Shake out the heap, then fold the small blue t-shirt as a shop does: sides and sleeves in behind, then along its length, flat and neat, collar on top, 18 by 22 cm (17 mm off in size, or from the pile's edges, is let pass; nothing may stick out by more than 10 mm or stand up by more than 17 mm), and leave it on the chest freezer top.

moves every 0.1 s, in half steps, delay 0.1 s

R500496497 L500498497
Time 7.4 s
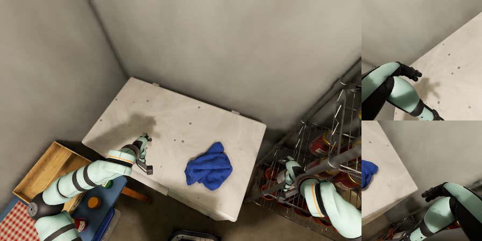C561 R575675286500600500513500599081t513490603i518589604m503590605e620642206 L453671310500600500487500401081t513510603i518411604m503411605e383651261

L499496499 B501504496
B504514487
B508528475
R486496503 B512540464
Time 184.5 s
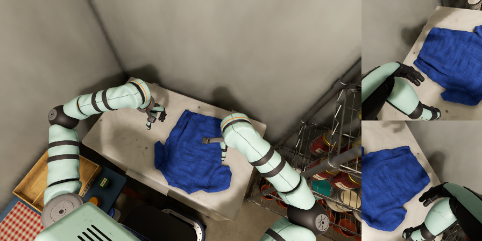C561 R524663305491591460518541589057t513504604i518574605m504574605e568643249 L461663335474591468442459429057t513496605i518426605m504426606e386633325

hold
hold
hold
hold
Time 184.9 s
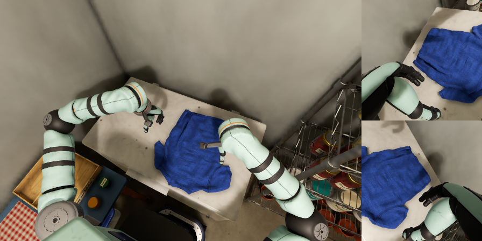C561 R523663303492591460518541590057t513504604i518574605m504574605e568644249 L460662333475592469442460429057t513496605i518426605m504426606e386634324

hold
hold
hold
R500506500e505484494 L500506500e500496500
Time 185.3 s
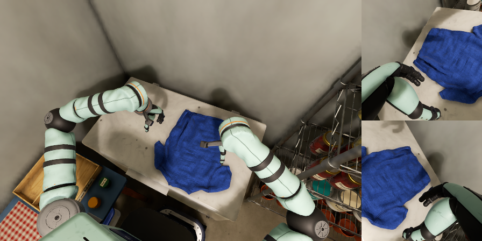C561 R523663303492591460518541590057t513504604i518574605m504574605e568643249 L460662333475592469442460429057t513496605i518426605m504426606e386633325

R502524504e514466485 L503524503e496492499
R503538503499500501500e515472484 L503538503499500501500e496502502
R503548500e512486487 L501548501e496516504
R501546499e510498493 L499546499e496522504
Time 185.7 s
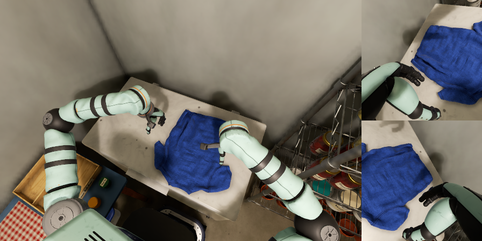C561 R523670304492591459518542589057t513504604i518574605m504574605e570639246 L460669334474591468442459430057t513496605i518426605m504426606e385633324

R500540497e507510498 L497540497e497526506
R498534496e506514503 L498534496e499528507
R497532497e506516503 L500534497e499528507
R499534499e504518504 L500536497e499530507
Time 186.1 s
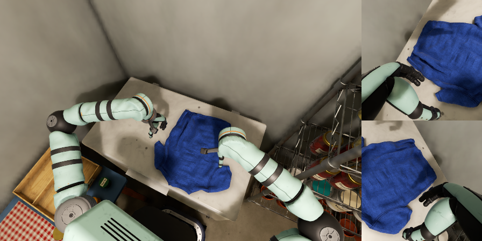C561 R523680304491591459518541589057t513504604i518574605m504574605e572639245 L460679334474591468442459429057t513496605i518426605m504426606e384638325

R500530497e504514501 L498528496e500526506
R497516494e503508500 L498516496e499522504
R498500493501500499500e499496499 L497500494501500499500e501510501
Le499498499
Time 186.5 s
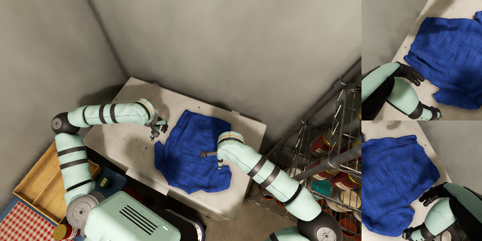C561 R523686304491591460518541589057t513504604i518574605m504574605e573642245 L460685334474591468442459429057t513496605i518426605m504426606e384644327

R497494494
hold
hold
R509504511503494500500t500505500i500496500m500497500 L514502494501506499500t500497500i500504500m500503500
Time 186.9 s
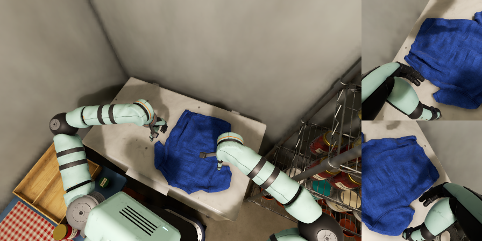C561 R523685303492591460518541590057t513504604i518574605m504574605e573641244 L460684333475592469442460429057t513496605i518426605m504426606e383643326

R518506522506488500500t500507500i500495500m500495500 L525504485501512496500t500495500i500506500m500505500
R525510532507482498500i500495500m500495500 L538506478503518494500t500495500m500505500
R528514540510476498500t500502500i500499500m500499500 L547510470505524491500t500499500i500501500m500501500
R530518544511472497500t500508500i500495500m500498500 L553512467505526491500t500494500i500504500m500502500
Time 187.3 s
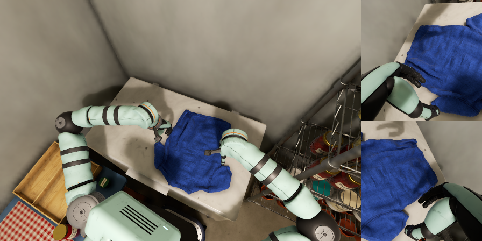C561 R527687309497593463508537593047t513510604i518569605m504570605e574645246 L466686330474593474433463435048t513491605i518431605m504430606e387644328

R530518544511472497500t500502500i500498500m500499500 L553514467505526491500t500498500i500501500
R525518543511474497500t500509499i500493499m500496499 L551516469505526491500t500495500i500504500m500503500
R524520542511474497500t500497500i500501500m500499500 L551516469504526490500t500501500i500499500m500501500
R524520542513474498500 L553518467504526490500t500501500i500499500
